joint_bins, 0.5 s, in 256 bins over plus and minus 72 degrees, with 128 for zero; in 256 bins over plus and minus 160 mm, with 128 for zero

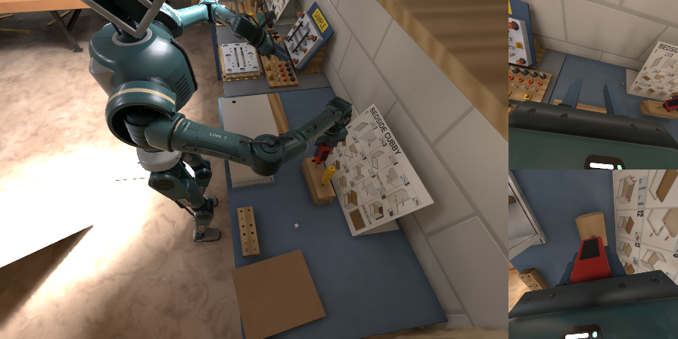R joints 82 25 -88 60 83 -86 -57, 591 -193 995, 0 -3 -100, 100 4 0, 42. L joints 70 54 -68 129 33 -84 70, 515 194 1153, 82 1 -58, 1 -100 -1, 40. Torso joints 498. Base. Camera 247 -677 1712, 9 52 -85, 99 -16 1

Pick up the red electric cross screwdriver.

139 131 134 135 130 115 131 45 128 128 128 128 128 128 128 92 129 128 128 128
